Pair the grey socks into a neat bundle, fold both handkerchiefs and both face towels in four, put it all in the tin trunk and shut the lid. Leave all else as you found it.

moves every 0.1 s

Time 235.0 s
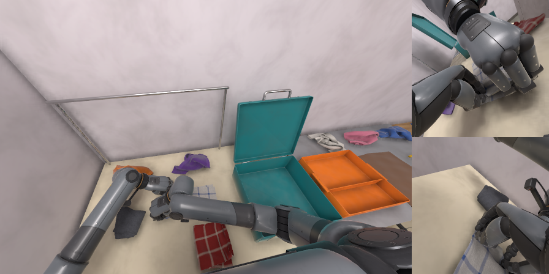C545 R456668296499600500402499482000t517543621i524557624m506557624r487553621e565619278 L455668320515599503403515482000t517457621i524443624m506444623r487448621e410618231 E490545

R501496500 L501496500
R503490501 L502489500
R506484501 L505483501500500501500
R509480501 L508480502
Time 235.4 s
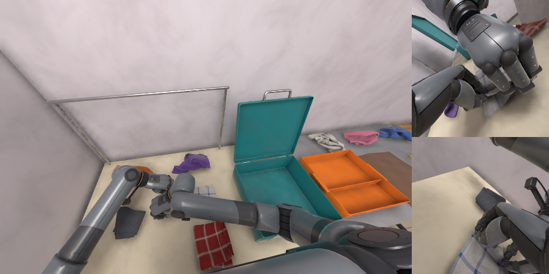C545 R457664296499600500402499482000t517543621i524557624m506556623r487553621e566619279 L457664320515599503403515482000t517457621i524443624m506445623r487448621e409617231 E490545

R511482501 L510481502500500502500
R511485502500500501500 L510484502
R510486502 L510486501499500502500
R509488502 L509488501
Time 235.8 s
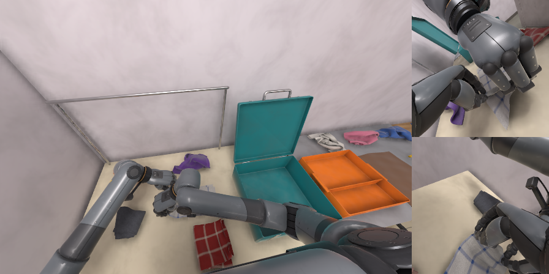C545 R462656297498600500402498482000t517543621i524557624m506556623r487553621e571618279 L461656321512599502402512482000t517457621i524443624m506445623r487448621e409617233 E490545

R506492501 L506492501
hold
hold
hold
hold
